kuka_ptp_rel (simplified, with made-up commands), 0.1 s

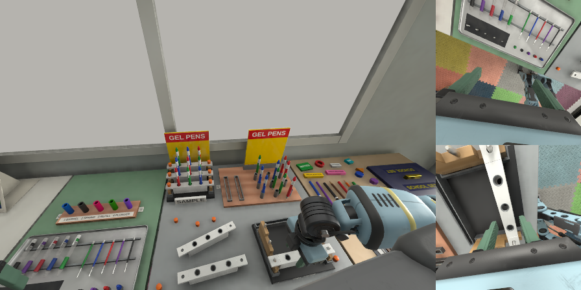R joints 66 74 -90 134 -121 74 -20, 264 -314 71, 0 0 -100, -100 9 0, 46. L joints 108 83 -98 129 -91 88 -135, 327 382 236, 1 1 -100, 0 -100 -1, 110. Torso joints 501. Base. Head -16 36. Camera 120 -24 648, 78 -22 -59, -27 -96 0

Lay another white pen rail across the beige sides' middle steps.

R: PTP_REL {A1 1.26, A2 -1.08, A3 1.24, A4 1.34, A5 1.64, A6 2.35, A7 1.08}
L: PTP_REL {A1 -0.01, A2 -0.04, A3 -0.01, A4 -0.06, A5 0.00, A6 -0.01, A7 -0.02}
